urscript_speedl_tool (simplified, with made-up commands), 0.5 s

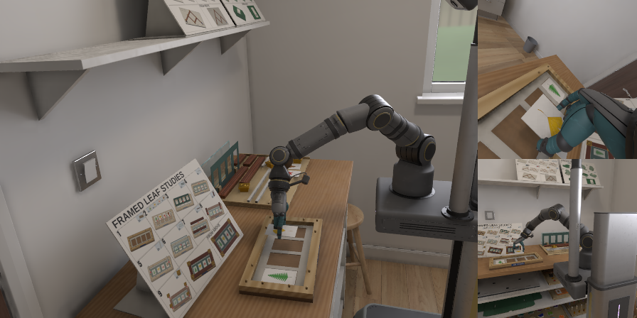R 82 624 1010, 1 100 1, -28 1 -96, 39, tips 12 3 104, 13 73 105, 5 37 60. Base. Camera 702, -3 36 93, 100 7 0

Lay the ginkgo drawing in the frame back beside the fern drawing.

speedl(in_tool([0.021, 0.079, 0.063, -0.01, -0.01, -0.02]), a=5)
rq_move(143)
set_thumb([0.000, 0.000, 0.000])
set_index([0.000, 0.000, 0.000])
set_middle([0.000, 0.000, 0.000])
set_base([0.000, 0.000, 0.000])
